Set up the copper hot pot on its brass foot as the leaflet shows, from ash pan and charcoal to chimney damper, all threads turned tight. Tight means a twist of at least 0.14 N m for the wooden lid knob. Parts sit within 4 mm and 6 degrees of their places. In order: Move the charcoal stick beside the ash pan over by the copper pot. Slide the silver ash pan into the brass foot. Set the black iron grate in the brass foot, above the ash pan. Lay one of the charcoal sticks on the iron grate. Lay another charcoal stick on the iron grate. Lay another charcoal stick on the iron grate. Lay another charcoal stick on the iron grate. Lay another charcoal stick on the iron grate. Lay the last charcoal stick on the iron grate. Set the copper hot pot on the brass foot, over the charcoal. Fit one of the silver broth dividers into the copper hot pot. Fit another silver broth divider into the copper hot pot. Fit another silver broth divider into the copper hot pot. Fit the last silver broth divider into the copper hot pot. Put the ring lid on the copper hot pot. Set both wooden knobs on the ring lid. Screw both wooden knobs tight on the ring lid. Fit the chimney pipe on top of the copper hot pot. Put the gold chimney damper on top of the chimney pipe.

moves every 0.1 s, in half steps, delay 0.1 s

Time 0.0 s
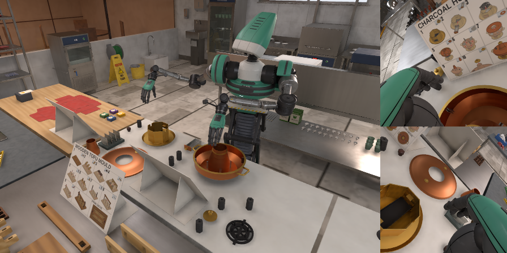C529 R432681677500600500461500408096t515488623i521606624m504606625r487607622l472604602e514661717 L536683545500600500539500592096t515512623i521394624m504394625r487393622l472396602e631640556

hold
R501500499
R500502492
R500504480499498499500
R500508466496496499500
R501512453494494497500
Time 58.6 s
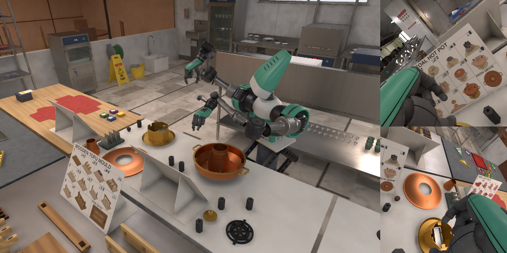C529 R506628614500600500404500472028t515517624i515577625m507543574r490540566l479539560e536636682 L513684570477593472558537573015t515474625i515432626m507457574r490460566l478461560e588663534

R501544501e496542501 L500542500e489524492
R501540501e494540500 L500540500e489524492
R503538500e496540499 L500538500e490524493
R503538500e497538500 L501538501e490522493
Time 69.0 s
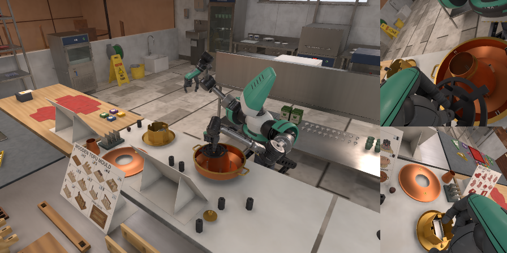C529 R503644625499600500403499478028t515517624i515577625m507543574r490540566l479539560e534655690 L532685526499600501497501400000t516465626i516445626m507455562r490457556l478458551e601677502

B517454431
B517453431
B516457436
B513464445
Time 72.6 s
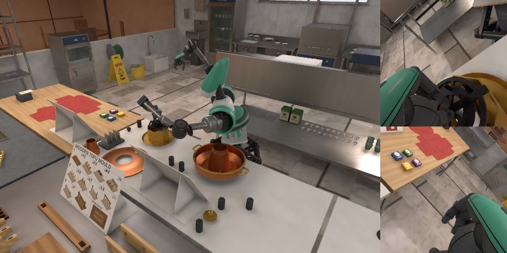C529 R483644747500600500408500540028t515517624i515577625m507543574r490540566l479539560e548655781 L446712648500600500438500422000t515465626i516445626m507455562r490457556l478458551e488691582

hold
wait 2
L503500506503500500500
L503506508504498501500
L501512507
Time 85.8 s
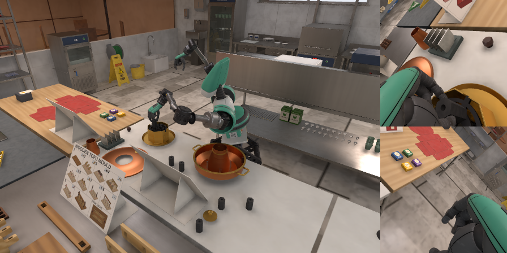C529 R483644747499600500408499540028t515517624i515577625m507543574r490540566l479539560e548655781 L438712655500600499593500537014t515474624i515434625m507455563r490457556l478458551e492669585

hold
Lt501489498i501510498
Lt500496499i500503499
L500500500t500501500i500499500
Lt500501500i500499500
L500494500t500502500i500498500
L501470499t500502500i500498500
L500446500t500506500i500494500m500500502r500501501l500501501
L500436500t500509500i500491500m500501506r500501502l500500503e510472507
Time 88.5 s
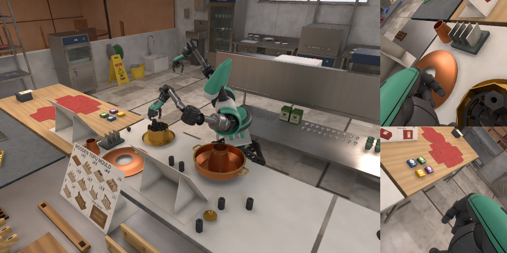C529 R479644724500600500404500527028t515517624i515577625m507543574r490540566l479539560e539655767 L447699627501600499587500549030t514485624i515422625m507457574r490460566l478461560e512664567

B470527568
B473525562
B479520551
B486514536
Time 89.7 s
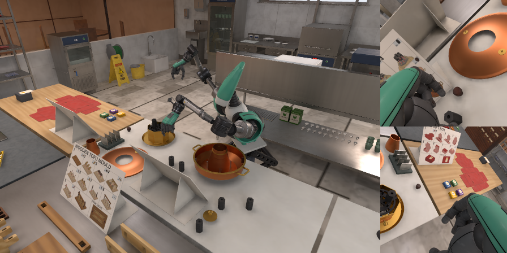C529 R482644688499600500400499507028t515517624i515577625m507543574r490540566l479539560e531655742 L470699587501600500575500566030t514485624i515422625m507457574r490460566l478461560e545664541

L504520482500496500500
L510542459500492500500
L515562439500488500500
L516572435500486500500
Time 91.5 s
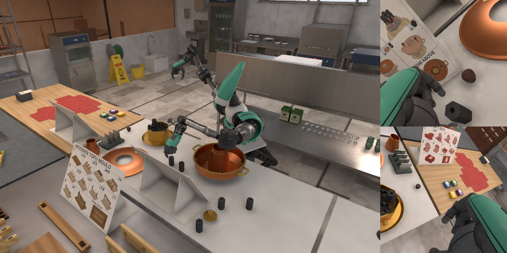C529 R481644689500600500400500507028t515517624i515577625m507543574r490540566l479539560e531655743 L474726569500600500566500576030t514485624i515422625m507457574r490460566l478461560e553676529

hold
L500514503
L500528503
L499536501500498500500
L499532501
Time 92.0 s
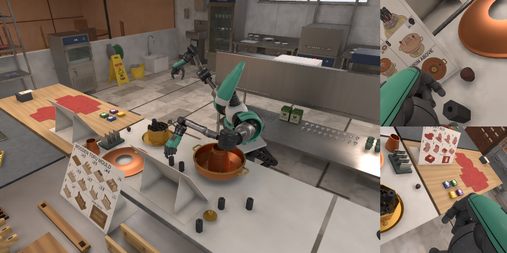C529 R482644689500600500400500507028t515517624i515577625m507543574r490540566l479539560e531655743 L474729569500600500566500575030t514485624i515422625m507457574r490460566l478461560e553677529

L500520500
hold
hold
hold
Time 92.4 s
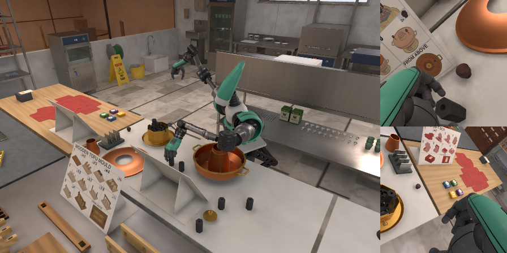C529 R482644689500600500400500507028t515517624i515577625m507543574r490540566l479539560e531655743 L474734569500600500565500576030t514485624i515422625m507457574r490460566l478461560e552679529

Lt500495500i500505500
hold
Li500505500
Lt500496500i500505500
Lt500496500i500505500
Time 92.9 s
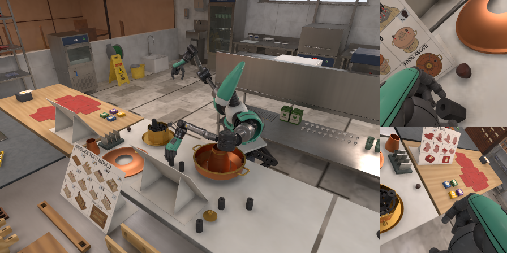C529 R482644689500600500400500507028t515517624i515577625m507543574r490540566l479539560e531655743 L474733569500600500565500576024t515480624i515427625m507457574r490460566l478461560e552679529

Li500505500
Lt500496500i500505500
Lt500496500i500505500
Lt500496500i500505500
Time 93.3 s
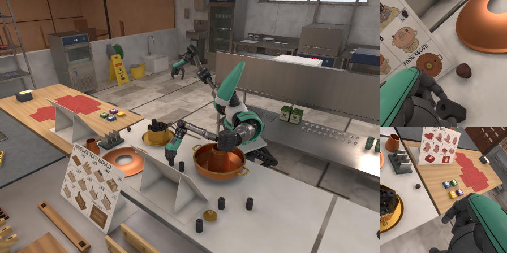C529 R482644689500600500400500507028t515517624i515577625m507543574r490540566l479539560e531655743 L474733569500600500565500576017t515477624i515432625m507457574r490460566l478461560e552679529

Lt500498499i500503499
Lt501493498i501508497m500500499r500500499l501500498
Lt501487497i502513496m500500497r500500497
Lt501485496i502514496l501500497
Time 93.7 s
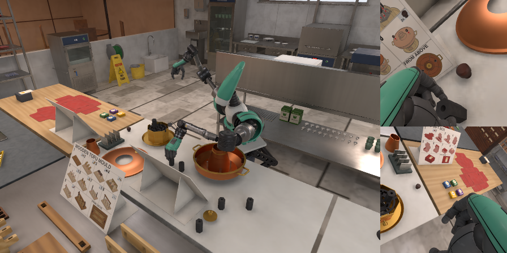C529 R482644689500600500400500507028t515517624i515577625m507543574r490540566l479539560e531655743 L474733569500600500565500576015t515475624i515434625m507457573r490460565l479461559e552679529

L500496500i502513497m500500497r500500497
L499482507t501486497m500500497r500500497l501500497
L495458517500504500500m500500497e493476510
L489438540500508500500i502514496m500500497r500500497l500500498
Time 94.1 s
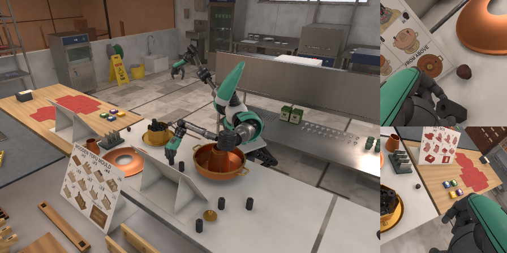C529 R482644689500600500400500507028t515517624i515577625m507543574r490540566l479539560e531655743 L474731570500600500565500576014t515474624i515434625m507456569r490460562l479461556e552679529

L482428564500512500500m500500497r500500497l500500498
L475428585500516500500
L474436592500518500500m500500497r500499498l500499498
L474442598500518500500e455468563
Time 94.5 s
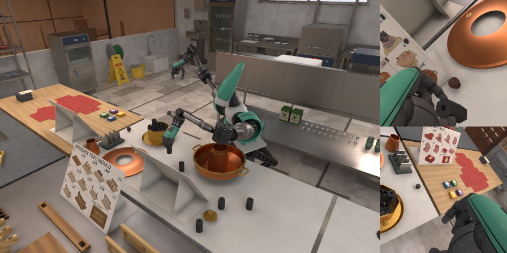C529 R482644689499600500400499507028t515517624i515577625m507543574r490540566l479539560e531655742 L470717583500600500572500569014t515474624i515435625m507456566r490460559l479461553e546672535

L473444599500518500500e458466568
L473444599500518503500m500499498r499499499l500499499e460470573
L473446599500518503500e464474574
L473446599501518501500e467478577
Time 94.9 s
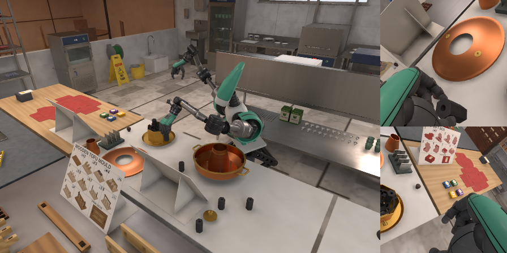C529 R482644689500600500400500507028t515517624i515577625m507543574r490540566l479539560e531655742 L464706603500600499580500560014t515474624i515435625m507456564r490459557l478459552e537666549

L473446599501518501500r500499499l500499499e471478581
L474450598500518500500e475484582
L473452596499520501500e478486588
L473458596500518503500e484490588
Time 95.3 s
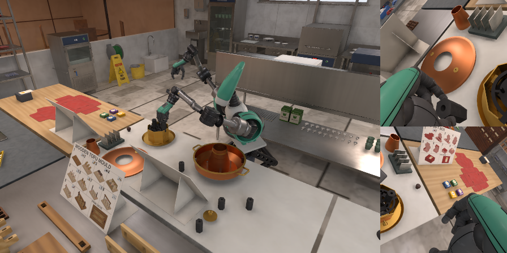C529 R482644689500600500400500507028t515517624i515577625m507543574r490540566l479539560e531655742 L458695624501600499587500549014t515474624i515435625m507455563r490458556l478458551e531661566

L474466595501518501500e488494589
L478486579501516501500
L485516552500510503500
L490528527500504503500
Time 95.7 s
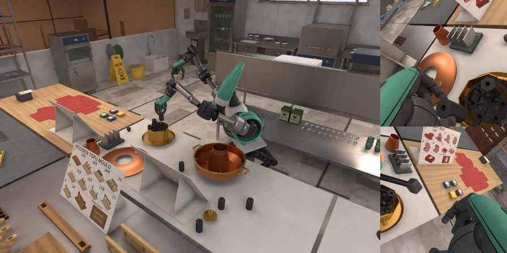C529 R482644689500600500400500507028t515517624i515577625m507543574r490540566l479539560e531655742 L453691642501600499593500538014t515474624i515435625m507455563r490458556l478458551e528660584

L497518509501502501500
hold
L501498499
hold
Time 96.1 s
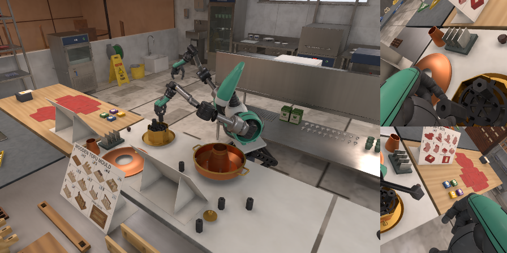C529 R481644689500600500400500507028t515517624i515577625m507543574r490540566l479539560e531655742 L453694644500600500593500537014t515474624i515435625m507455563r490458556l478458551e527662586

L500502500
L501506501497500500500
L501518501
L501530501
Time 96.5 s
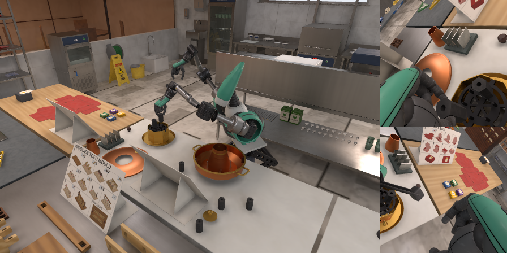C529 R481644689500600500400500507028t515517624i515577625m507543574r490540566l479539560e531655742 L453695644500600499593501537014t515474624i515435625m507455563r490458556l478458551e527662586

L500538500
L500540500
L500536500
L500528500
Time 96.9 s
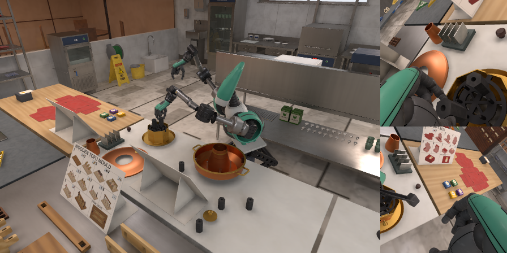C529 R481644689500600500400500507028t515517624i515577625m507543574r490540566l479539560e531655742 L453703644500600498593501537014t515474624i515435625m507455563r490458556l478458551e526665585

L501526499
L503526500e491518494
L501526501e493520496
L500522500e493516499
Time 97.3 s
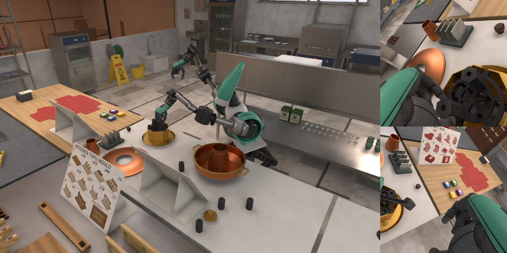C529 R482644689499600500400499507028t515517624i515577625m507543574r490540566l479539560e531655742 L453709644500600498593501537014t515474624i515435625m507455563r490458556l478458551e524668583

L500518500
L500512500
L500506500
hold
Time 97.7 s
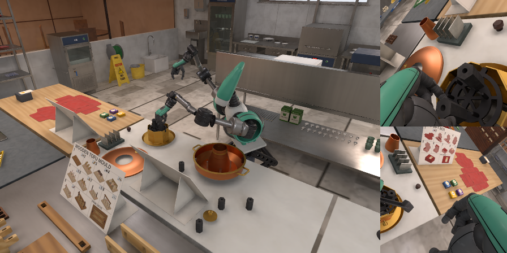C529 R481644689500600500400500507028t515517624i515577625m507543574r490540566l479539560e531655742 L452712644500600499593501537014t515474624i515435625m507455563r490458556l478458551e524671583

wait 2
Lt501493498i501507498
L501500499t500499500i500500501
Lt500501500i500499500
L500494500t500502500i500499500
L500472500t500502500i500498499
L504448496t500503500i500497500
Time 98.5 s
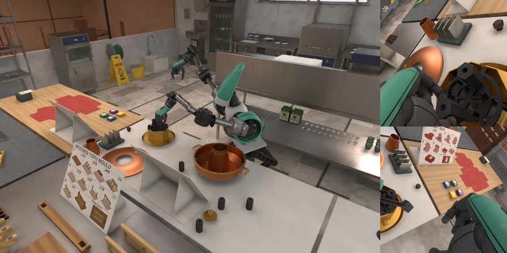C529 R481644689500600500400500507028t515517624i515577625m507543574r490540566l479539560e531655742 L452712644500600498593501537017t515476624i515433626m507455563r490458556l478458551e524671583

L517446466500496500500t500508500i500491500m500501504r500501504l501502502
L529458430500490500500i500490500m500502507l500501503
L537480408500486500500m500502507r500503505l501502506e520484416
L541500401501486499500i500497500m499500506r500501505l500500504e527490406
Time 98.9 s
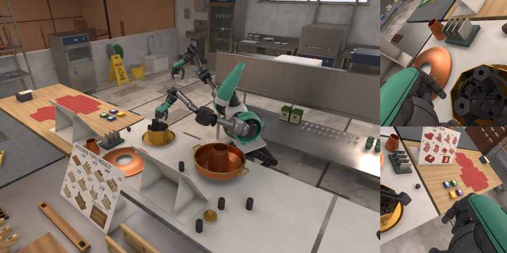C529 R482644689500600500400500507028t515517624i515577625m507543574r490540566l479539560e531655742 L456702635499600499591501541028t515483624i515423625m507457568r490459560l478460553e527666572

L543512399501486499500m499499505r500500504
L543516399500486497500r500499503l500500502
L543518399500486497500r500500502
L543520399500486497500r500500502e543514416
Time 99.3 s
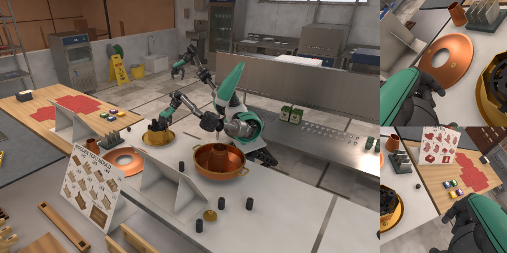C529 R481644689500600500400500507028t515517624i515577625m507543574r490540566l479539560e531655742 L464704617499600499587501549031t515485624i515422625m506457573r490460564l478460557e532667558

L544522398500486500500l500500501e552510419
L543522399500486500500
L543522399500486497500
L543522399500486497500l501501501
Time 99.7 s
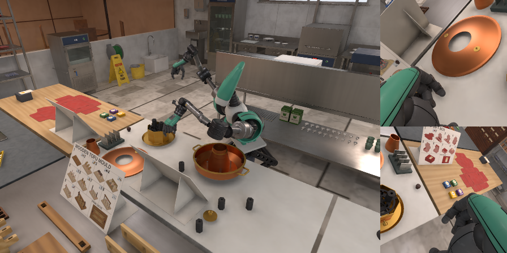C529 R482644689499600500400499507028t515517624i515577625m507543574r490540566l479539560e531655742 L473708596499600500582501557031t515485624i515422625m506456574r490460566l478460559e542670541

L541522401500486500500e567522437
L542522403500486500500e570522443
L540524408499488499500e569524450
L539528412499488499500
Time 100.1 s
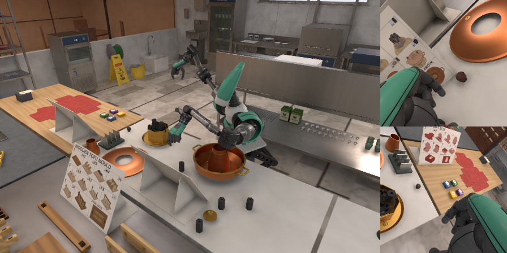C529 R481644689500600500400500507028t515517624i515577625m507543574r490540566l479539560e531655742 L481713576499600500576501565031t515485624i515422625m506456574r490460566l479461559e556675527

L536536418500488497500
L532542425501490499500
L522546449500494500500
L512546473499496501500
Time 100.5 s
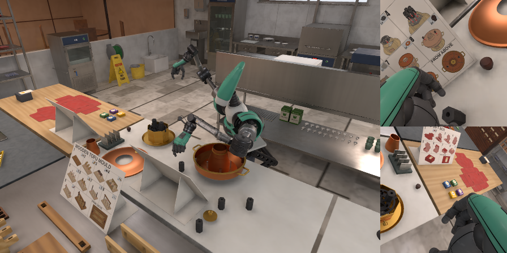C529 R482644689500600500400500507028t515517624i515577625m507543574r490540566l479539560e531655742 L488720559500600501571500571031t515485624i515422625m506456574r490460566l479461559e569682519

L506530491
L501512499
hold
hold
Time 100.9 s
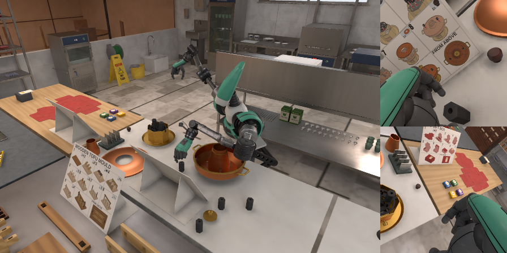C529 R481644689500600500400500507028t515517624i515577625m507543574r490540566l479539560e531655742 L490726555499600500570501572031t515485624i515422625m506456574r490460566l479461559e573685517

L500512497500500497500
L501528493
L501536496
L501532499500498500500
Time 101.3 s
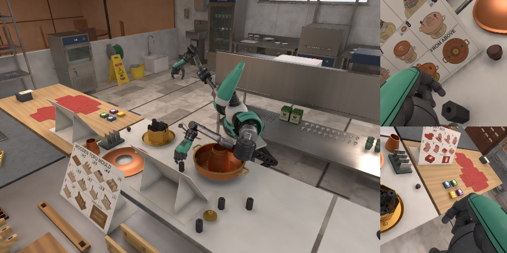C529 R482644689499600500400500507028t515517624i515577625m507543574r490540566l479539560e531655742 L490729555501600500570500572031t515485624i515422625m506456574r490460566l479461559e573686517

L500518500
L500506500
hold
hold
Lt500495500i500505500
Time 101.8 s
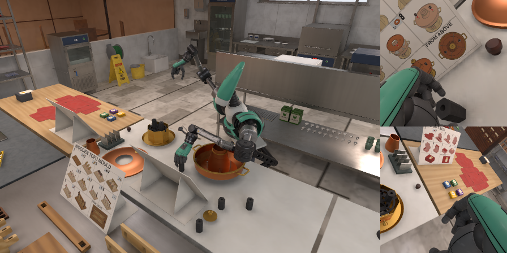C529 R482644689500600500400500507028t515517624i515577625m507543574r490540566l479539560e531655742 L490733555501600500569500572031t515485624i515422625m506456574r490460566l479461559e573687517

hold
Li500505500
Lt500496500i500505500
Lt500496500i500505500
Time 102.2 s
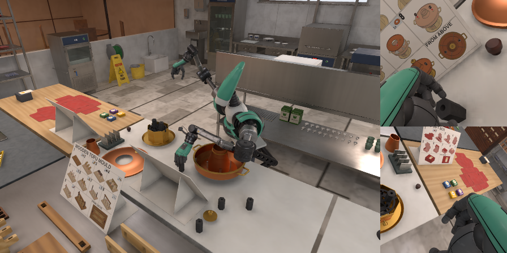C529 R482644689500600500400500507028t515517624i515577625m507543574r490540566l479539560e531655742 L490733555501600500569500572024t515480624i515426626m506456574r490460566l479461559e573687517

Li500506500
Lt500496500i500506500
Lt500496500i500506500
Lt500496500i500506500
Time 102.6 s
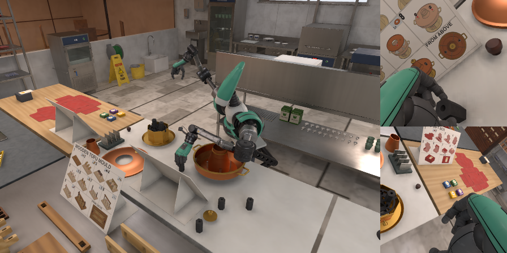C529 R482644689500600500400500507028t515517624i515577625m507543574r490540566l479539560e531655742 L490733555501600500569500572017t515476624i515433626m506456574r490460566l479461559e573687517

Lt500499500i500503499
Lt501493498i501508497m500500499r500500499l500500499
Lt501488497i502513496m500500497r500500497l500500497
Lt501485496i502514496l501500497
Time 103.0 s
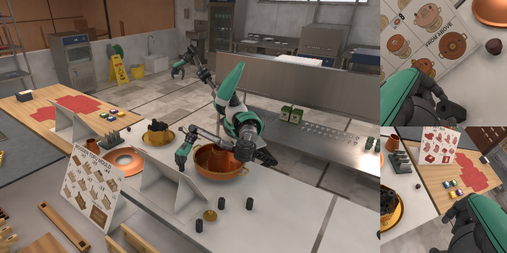C529 R482644689500600500400500507028t515517624i515577625m507543574r490540566l479539560e531655742 L490733555501600500569500572015t515476624i515435625m506456573r490460566l479461559e573687517

L500498500m500500497r500500497
L499484507500504500500m500500497r500500497l501499497e499488501
L493460518500508500500m500500497e493476504
L483440540500516500500m500500497r500500497e475474512
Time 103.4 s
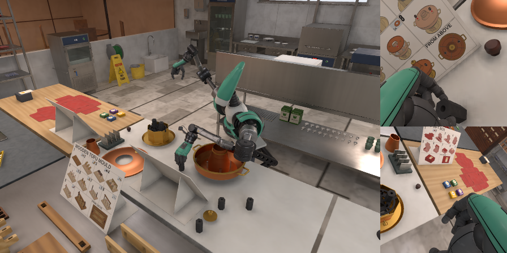C529 R481644688500600500400500507028t515517624i515577625m507543574r490540566l479539560e531655742 L490732555501600500570500571014t515475624i516435625m506456569r490460562l479460555e573686517

L472436565500526500500m500500497r500500497l500500498e459470519
L465442587500534500500
L460446595500538500500m500500497r500499497l500500498
L461456599500540500500
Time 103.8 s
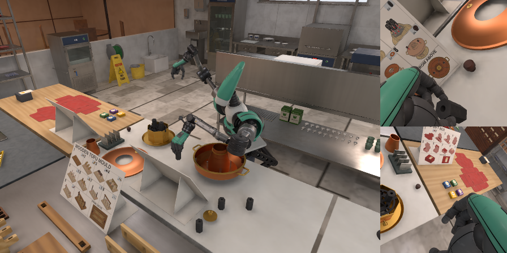C529 R481644689500600500400500507028t515517624i515577625m507543574r490540566l479539560e531655743 L483718572501600500585499553014t515475624i515435625m506456566r490460558l479460553e562679523

L460458598501540501500e444474543
L460460598501540501500m500499498r499499499l500499499e447472543
L461462597501540501500e447478546
L461462597501540501500e447484549
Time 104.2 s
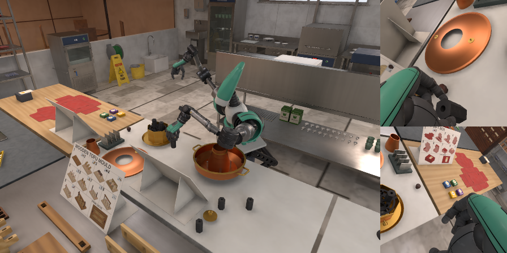C529 R481644689500600500400500507028t515517624i515577625m507543574r490540566l479539560e531655742 L476711590501600499595499531015t515475624i515435625m506456563r490459557l479459552e553675529

L461462597501540501500t502486497r500498499l500499499e448484553
L461462597501540501500e451484556
L461462597501540501500e452486560
L460462598501538501500e453490566
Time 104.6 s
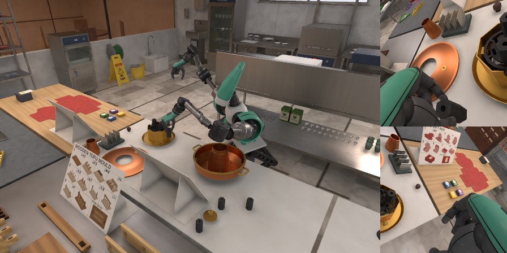C529 R482644689499600500400499507028t515517624i515577625m507543574r490540566l479539560e531655742 L468703610501600499600499502015t515475624i515435625m506455563r490457556l478458551e542671540

L458464597501538501500e455488571
L458462597500540503500
L460462595500540503500
L463466595501540501500
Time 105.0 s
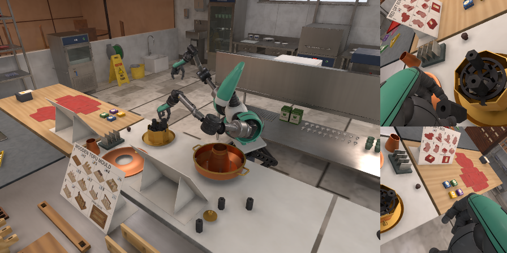C529 R481644689500600500400500507028t515517624i515577625m507543574r490540566l479539560e531655742 L459696630501600499597499474015t515475624i515435625m506455563r490457556l478458550e533668555

L461468597501538501500
L460474595501538501500
L460484592499538501500e480502609
Re501500501 L468502575500532503500e491496592
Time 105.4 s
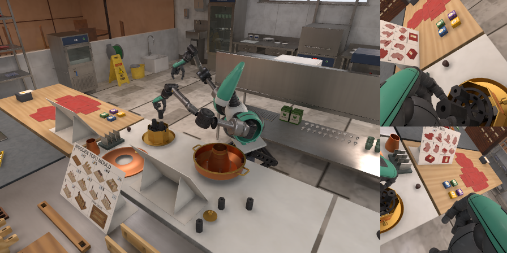C529 R481644689500600500400500507028t515517624i515577625m507543574r490540566l479539560e531655742 L451690650501600499586499448015t515475624i515435625m506455563r490457556l478458550e525669575

L479522550500520503500e496502552
L489530523501510501500e496512518
L494518506
hold
